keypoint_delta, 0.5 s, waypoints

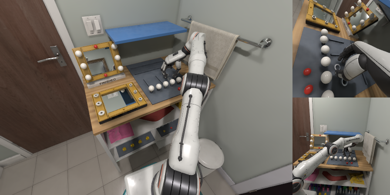R 185 528 770, 1 100 -1, -99 1 13, 40, tips 21 36 177, 34 97 178, 9 97 178, -14 57 93, -31 56 85. Base. Head -20 45. Camera 584, 0 71 71, 100 0 0

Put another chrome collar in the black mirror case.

R501526501495501501504501500t500499500r500500499l501500499 B500500500 E500500
